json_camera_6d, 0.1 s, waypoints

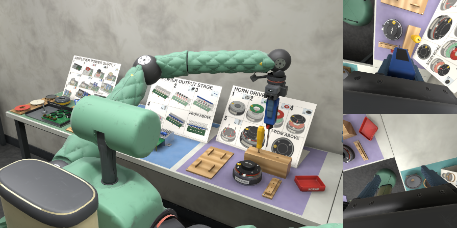R 594 90 1024, -1 92 40, 82 23 -52, 110. L 398 -8 1332, -1 92 40, 53 -34 78, 42. Camera 828, 0 -92 -40
{"right": {"position": [0.594, 0.090, 1.024], "rotation": [0.571, -0.327, 0.753, 0.821, 0.234, -0.521], "gripper": 0.110}, "left": {"position": [0.398, -0.008, 1.332], "rotation": [-0.847, -0.219, 0.484, 0.531, -0.335, 0.778], "gripper": 0.042}}

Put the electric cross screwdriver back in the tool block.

{"right": {"position": [0.594, 0.089, 1.023], "rotation": [0.571, -0.328, 0.753, 0.821, 0.234, -0.520], "gripper": 0.110}, "left": {"position": [0.447, -0.008, 1.343], "rotation": [-0.833, -0.229, 0.503, 0.553, -0.333, 0.764], "gripper": 0.032}}
